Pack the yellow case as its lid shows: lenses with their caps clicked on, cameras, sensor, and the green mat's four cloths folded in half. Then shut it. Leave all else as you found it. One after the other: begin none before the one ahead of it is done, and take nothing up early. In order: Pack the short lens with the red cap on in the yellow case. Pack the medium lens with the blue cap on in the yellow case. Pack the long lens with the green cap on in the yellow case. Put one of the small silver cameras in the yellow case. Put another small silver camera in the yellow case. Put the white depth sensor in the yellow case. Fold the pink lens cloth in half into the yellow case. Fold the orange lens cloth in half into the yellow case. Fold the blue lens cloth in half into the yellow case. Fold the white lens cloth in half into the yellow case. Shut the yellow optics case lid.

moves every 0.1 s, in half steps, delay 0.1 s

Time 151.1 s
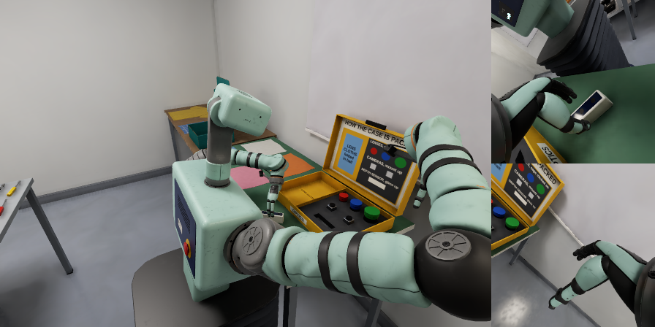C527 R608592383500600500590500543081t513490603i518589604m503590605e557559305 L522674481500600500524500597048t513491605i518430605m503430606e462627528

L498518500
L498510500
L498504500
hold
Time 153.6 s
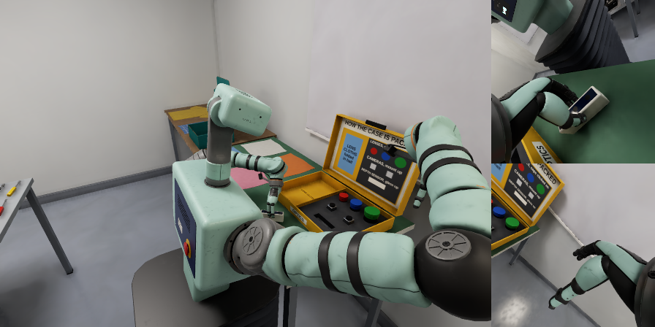C527 R608592383500600500590500543081t513490603i518589604m503590605e557559305 L522676481501600500520500598021t513478604i518445605m503445605e461628527

L498452500500474500500
L498442500498470500500
L500438500498466500500
L502440499500464500500
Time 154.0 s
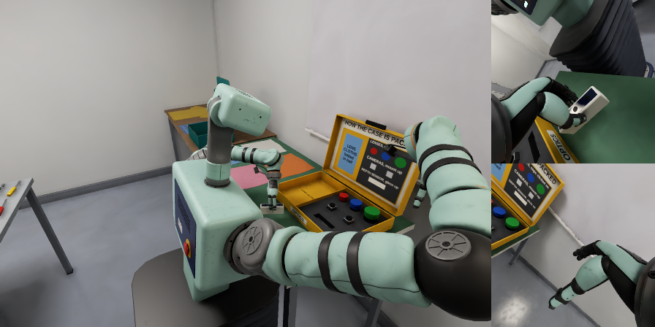C527 R608592383500600500590500543081t513490603i518589604m503590605e557559305 L522665481501600500500500600021t513478604i518445605m503445605e457622529

L507450496500464500500
L516464494498464500500
L527480490498464500500
L535490490500464500500
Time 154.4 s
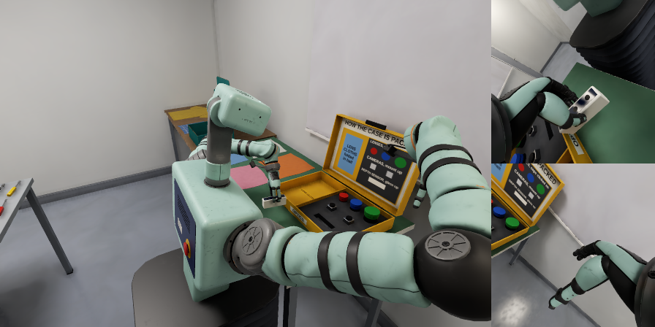C527 R608592383500600500590500543081t513490603i518589604m503590605e557559305 L526656480500600500469500595021t513478604i518445605m503445605e454615531

L538496489500464500500
L538496487498464500500
L538496487499464498500
L538498487500464498500
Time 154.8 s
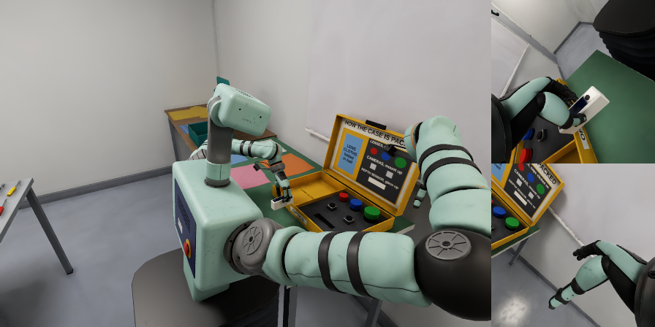C527 R608592383500600500590500543081t513490603i518589604m503590605e557559305 L534656478500600499447500585021t513478604i518445605m503445605e457616531

L538498487500462500500
L538496487500462500500
L540496489500464498500
L540498489500464498500
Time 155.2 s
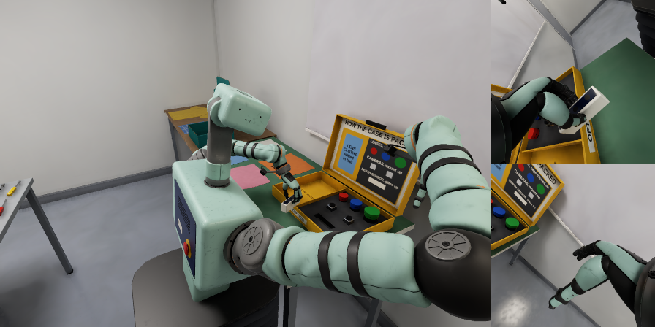C527 R608592383500600500590500543081t513490603i518589604m503590605e557559305 L544656475500600499423500564021t513478604i518445605m503445605e465618530

L538498487500464500500
L538496487500464500500
L538496487500464498500
L538498489500464498500
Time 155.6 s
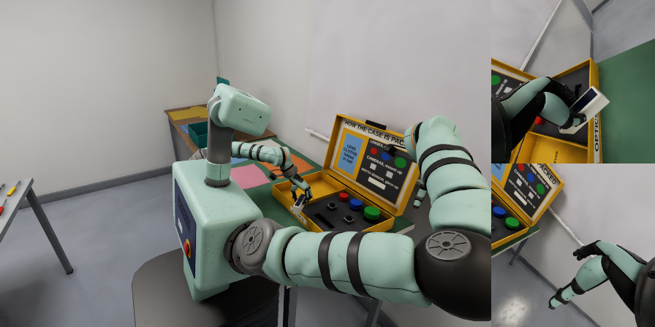C527 R608592383500600500590500543081t513490603i518589604m503590605e557559305 L552656473499600499410500544021t513478604i518445605m503445605e472619529

L538498489500464500500
L538496489500464500500
L538496489500464498500
L538496487502464499500
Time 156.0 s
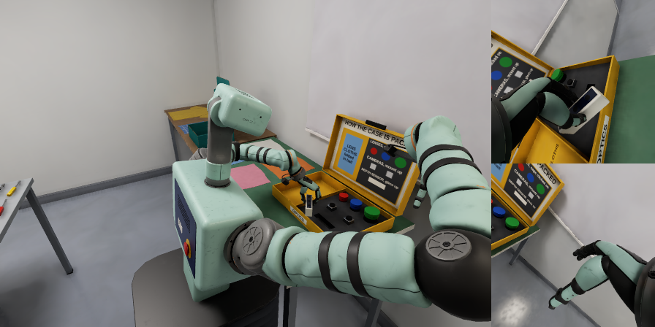C527 R608592383500600500590500543081t513490603i518589604m503590605e557559305 L560656471500600498402500517021t513478604i518445605m503445605e482621526

L538498487502462500500
L538498489500462500500
L536500488500464500500
L533502490500466500500
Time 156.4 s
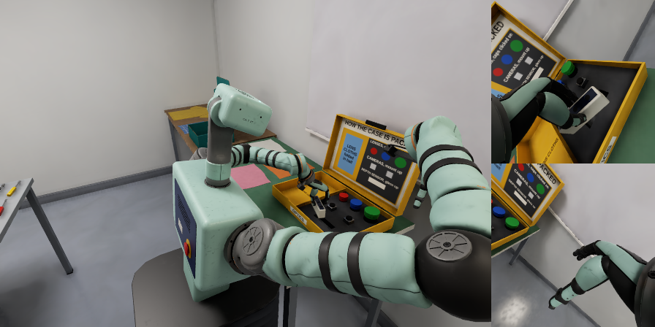C527 R608592383500600500590500543081t513490603i518589604m503590605e557559305 L569656468500600498401499489021t513478604i518445605m503445605e493622521

L527516492500468498500
L518530494500470498500
L507536498500476500500
L500536498500482500500
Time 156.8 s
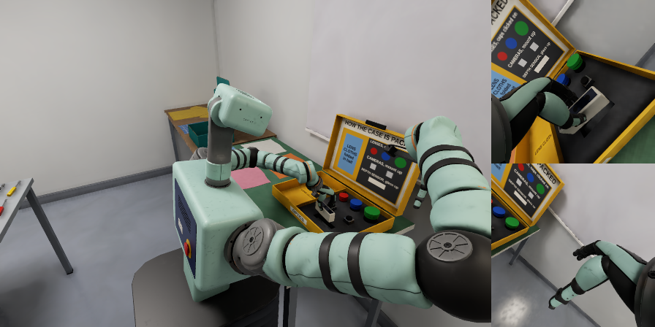C527 R608592383500600500590500543081t513490603i518589604m503590605e557559305 L575661466500600498406499466021t513478604i518445605m503445605e501624515

L498526500500488498500
L496516501500494498500
L496506501500498500500
hold
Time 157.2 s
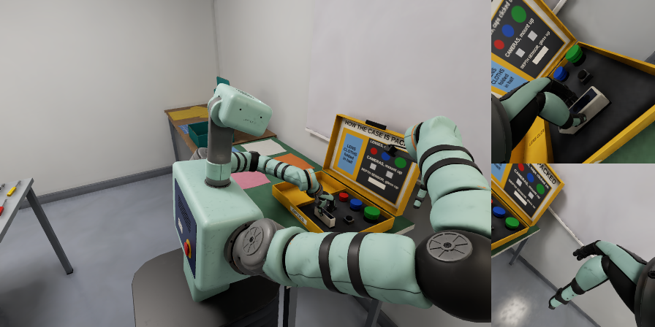C527 R608592383500600500590500543081t513490603i518589604m503590605e557559305 L575667467500600498409500459021t513478604i518445605m503445605e502628513

L498496500
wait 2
L500498502501498502500
L501498502503496503500
L500500502501496502500
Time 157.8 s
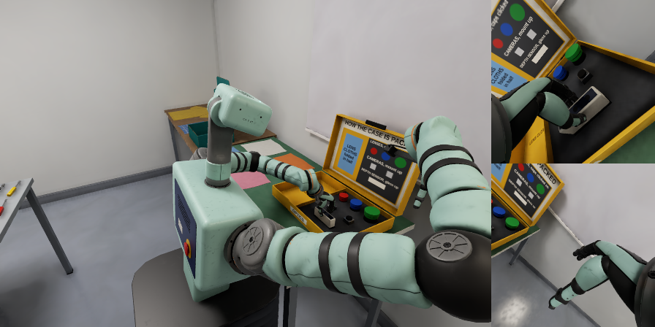C527 R608592383500600500590500543081t513490603i518589604m503590605e557559305 L576668467499600500410499457021t513478604i518445605m503445605e503628512

L498502500
L498504500
L498508501
L498510501
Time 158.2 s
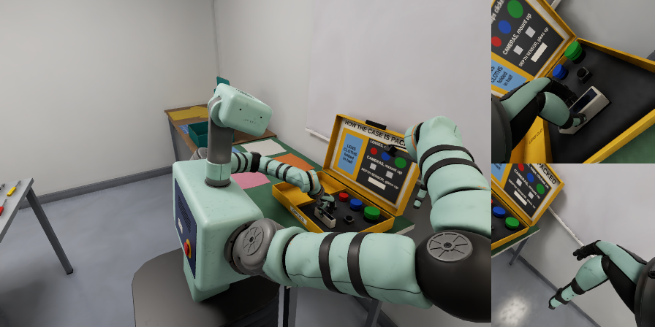C527 R608592383500600500590500543081t513490603i518589604m503590605e557559305 L576669467498600499410498457021t513478604i518445605m503445605e503629511

L498510500t503480494i498513496m501508498
L498512500
L496512501
L496512501
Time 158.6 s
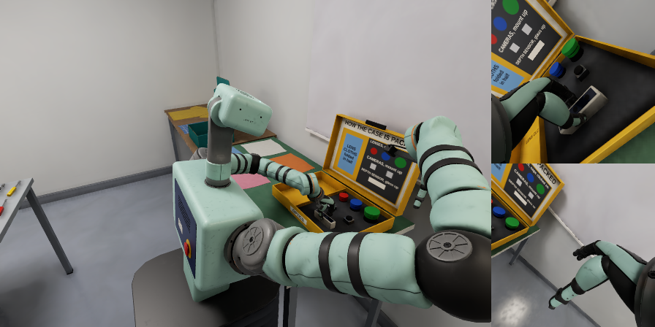C527 R608592383500600500590500543081t513490603i518589604m503590605e557559305 L576672467498600499410498457021t513478604i517445605m503445606e503630511

L498510500
L498506500
L498504500
hold
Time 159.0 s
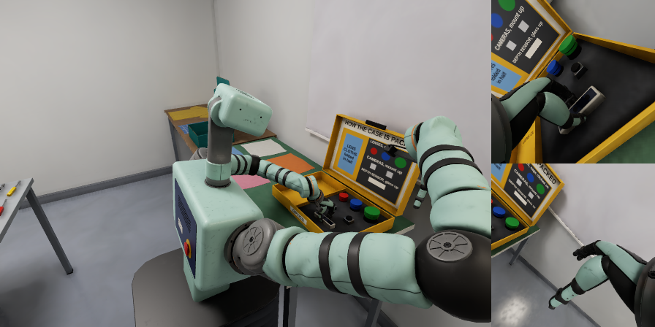C527 R608592383500600500590500543081t513490603i518589604m503590605e557559305 L576675467498600499410498457021t513478604i517445605m503445606e502632511

hold
Lt501481494
hold
Rt500502501i500498501m500497500 Lt501485496i500510497m500505498
Rt500508501i500492501m500492500 Lt500495499i500503499m500502499
Rt500511501i500489501m500488500 Lt500501500i500499500m500499500
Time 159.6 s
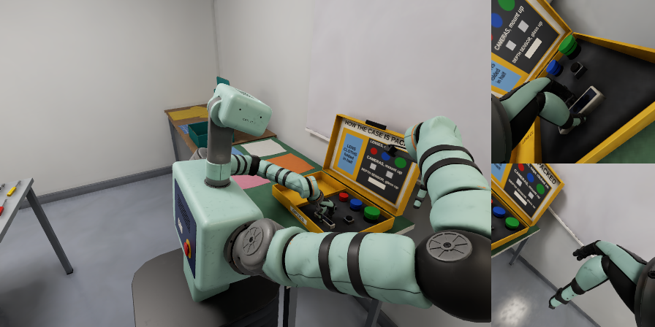C527 R608592383500600500590500543081t513491604i518588605m503588605e557559305 L576675467498600499410498457021t513479604i517445605m503445606e502632511

Rt500513500i500488500m500488500 Lt500501500i500499500m500499500
Rt500503500i500499500m500499500 Lt500501500i500498500m500498500
R492502506t500513500i500492500m500496500 Lt500502500i500498500m500498500
R488508514t500503500i500497500m500496500 L498496501t500505500i500494500m500493500
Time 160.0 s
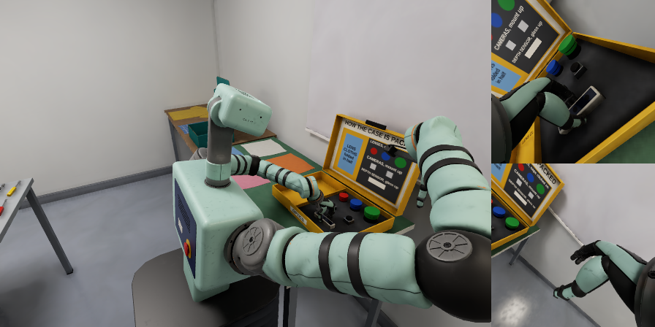C527 R608593384500600500590500543060t513504605i518576606m503578605e557559305 L576675467498600499410498457026t513481605i517442605m503443606e502632511

R482518522t500511500i500494500 L498490501t500510500i500490500m500489500
R475528533t500497500i500501500 L498480501t500513500i500486500m500486500
R469538542 L498464500t500509500i501490500
R465544549 L496448499i501494500m500494499
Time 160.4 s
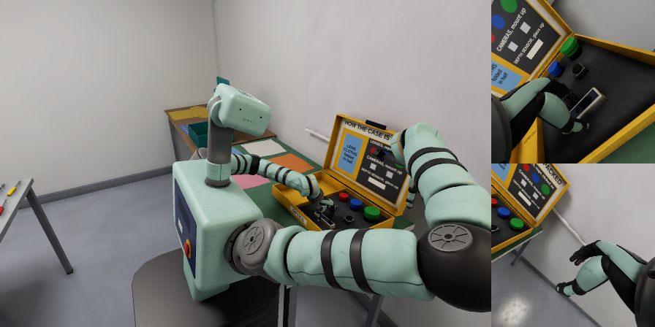C527 R604598389500600500590500543051t513509605i518572606m503573605e558559307 L576672467498600499410498457049t513492605i517430606m503430606e502631511

R463546551 L494436501
R463544551 L492426500
R463544551 L486424499
R463546551e524488555 L480424497
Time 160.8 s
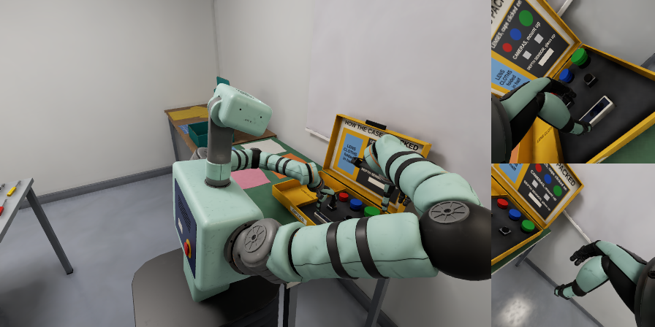C527 R596610402500600500590500543055t513505605i518573606m503573605e564556318 L574656467499600499410499457055t513494605i518427606m503426605e505622513

R463546551 L474426498502500500500
R465544551 L468428496502500499500
R465546549500502500500 L465430493
R465544549 L464430495
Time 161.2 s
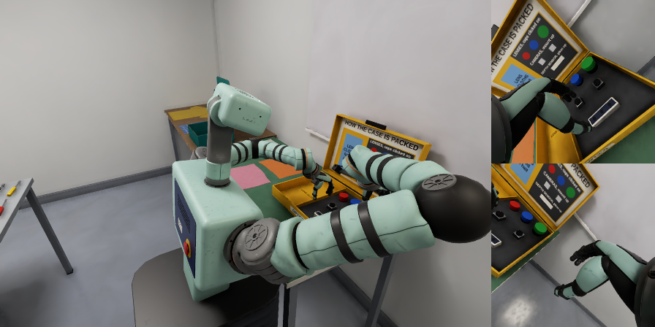C527 R588621413500600499591500542055t513505605i518573606m503573605e570555331 L568641466500600500410500457055t513494605i518427606m503426605e505610516

R467540543 L468438496
R473532537 L472448495500500500500
R479522526 L479462495e497476503
R488512514 L486476497
